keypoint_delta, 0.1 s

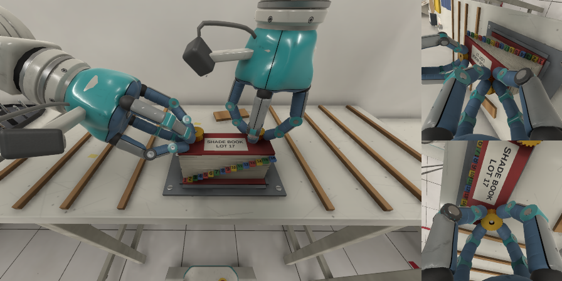R 71 138 173, 0 100 0, 43 0 90, 21, tips 0 -17 122, 17 0 121, 0 18 122, -18 0 122. L -39 136 152, 83 56 1, -31 47 -83, 8, tips 0 11 123, 11 0 123, 0 -11 123, -11 0 123. Base. Head 0 43. Camera 233, 0 68 73, 100 0 0

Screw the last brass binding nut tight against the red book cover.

R499500500497500522504500479t500508496i487500493m500485492r514500493 L500507500499498506495507492t500500500i500500500m500508496r495500502 B500500500 E500500
